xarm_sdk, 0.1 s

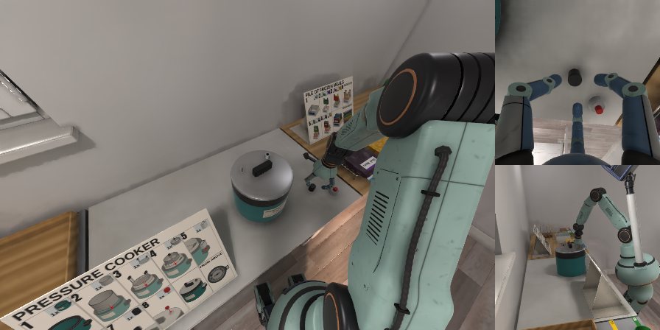R 402 -205 887, 9 -4 -100, 8 -100 4, 58, tips 0 -36 147, 33 19 146, -32 19 147. Base. Camera 48 194 1511, 63 -14 -76, -21 -98 0
arm.set_servo_cartesian([402.3, -204.8, 886.7, 177.6, -4.8, 4.6])
arm.set_gripper_position(348)
arm.move_thumb(0.0, -36.2, 146.8)
arm.move_index(32.7, 18.6, 146.4)
arm.move_middle(-32.3, 18.8, 146.7)
base.move(0.0, 0.0, 0.0)

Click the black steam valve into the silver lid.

arm.set_servo_cartesian([402.6, -201.8, 864.5, 177.5, -4.9, 4.6])
arm.set_gripper_position(298)
arm.move_thumb(0.0, -31.4, 146.8)
arm.move_index(28.8, 16.7, 146.4)
arm.move_middle(-27.9, 15.9, 146.7)
